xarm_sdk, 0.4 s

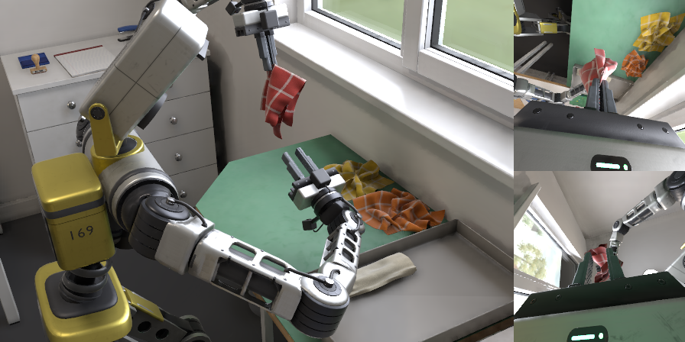R 414 -31 218, -10 90 42, -99 -10 0, 25. L 409 58 407, 3 -29 -96, 100 10 0, 3. Base. Camera -143 -1078 875, 35 79 -50, 90 -43 -5
right.set_servo_cartesian([414.2, -31.3, 217.9, -0.1, 65.0, 95.9])
right.set_gripper_position(196)
left.set_servo_cartesian([409.3, 57.9, 406.6, 179.8, 16.9, 95.6])
left.set_gripper_position(27)
base.move(0.0, 0.0, 0.0)

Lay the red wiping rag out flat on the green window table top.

right.set_servo_cartesian([411.6, -27.9, 220.9, -0.1, 65.1, 95.9])
left.set_servo_cartesian([409.5, 57.9, 406.3, 179.8, 16.9, 95.6])
left.set_gripper_position(0)
